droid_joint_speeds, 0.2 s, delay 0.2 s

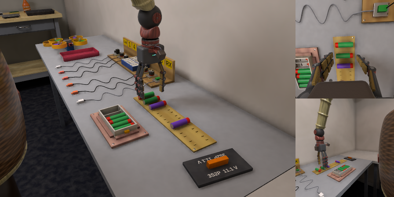R joints 6 50 32 72 -1 27 -83, 651 -67 59, -1 0 -100, 98 -22 -1, 83. Torso joints 404. Camera 96 -689 463, 58 67 -47, 75 -66 -3

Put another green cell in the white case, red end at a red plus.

[0.00, 0.01, 0.00, 0.00, 0.00, 0.00, 0.00, 0.37, 0.000]
